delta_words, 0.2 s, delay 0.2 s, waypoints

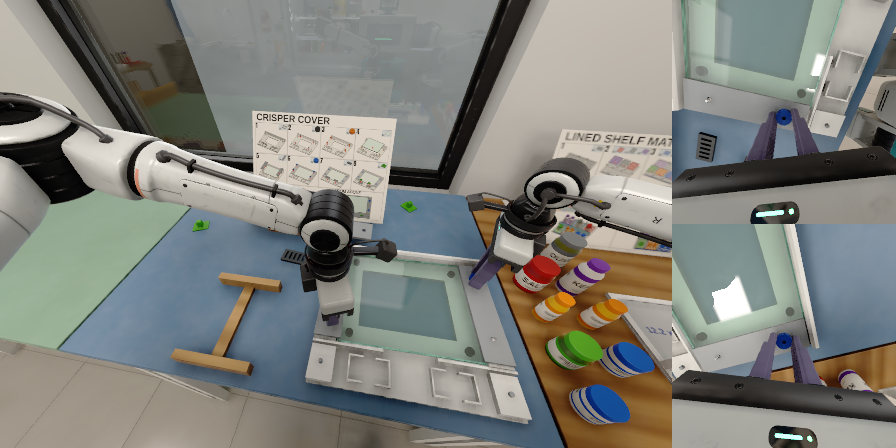R 325 450 277, 0 100 0, 54 0 84, 26. L -11 451 198, -1 100 0, 21 0 -98, 26. Base. Camera 497, 0 71 71, 100 0 0

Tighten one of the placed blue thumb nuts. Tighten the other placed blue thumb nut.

R down 1 tipaway 0 open 8 L right 0 tipaway 0 open 8 B500500500
